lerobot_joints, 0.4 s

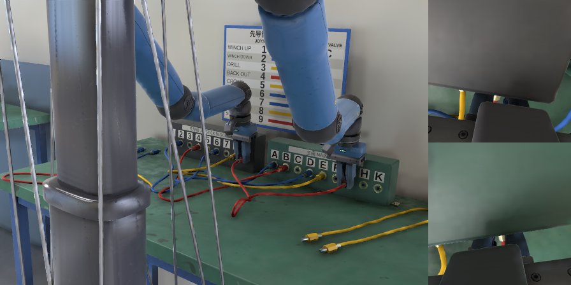R joints -11 37 56 -2 -84 11, 671 -108 55, 16 0 -99, -1 -100 0, 16. L joints 4 36 58 0 -84 -4, 677 252 56, 17 1 -99, 0 -100 -1, 17. Torso joints 747. Base. Camera -582 -592 495, 77 59 -25, 61 -79 2
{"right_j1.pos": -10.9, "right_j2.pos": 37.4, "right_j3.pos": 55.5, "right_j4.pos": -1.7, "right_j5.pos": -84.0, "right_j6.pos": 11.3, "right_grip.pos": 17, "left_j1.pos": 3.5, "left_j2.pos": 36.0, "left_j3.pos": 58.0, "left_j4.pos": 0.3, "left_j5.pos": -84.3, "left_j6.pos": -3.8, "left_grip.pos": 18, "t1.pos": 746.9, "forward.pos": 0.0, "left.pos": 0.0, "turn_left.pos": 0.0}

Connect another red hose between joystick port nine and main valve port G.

{"right_j1.pos": -10.4, "right_j2.pos": 44.7, "right_j3.pos": 40.8, "right_j4.pos": -1.8, "right_j5.pos": -75.5, "right_j6.pos": 11.0, "right_grip.pos": 0, "left_j1.pos": 3.4, "left_j2.pos": 42.8, "left_j3.pos": 44.4, "left_j4.pos": 0.4, "left_j5.pos": -76.4, "left_j6.pos": -4.2, "left_grip.pos": 0, "t1.pos": 746.8, "forward.pos": -1.2, "left.pos": 0.0, "turn_left.pos": 0.0}
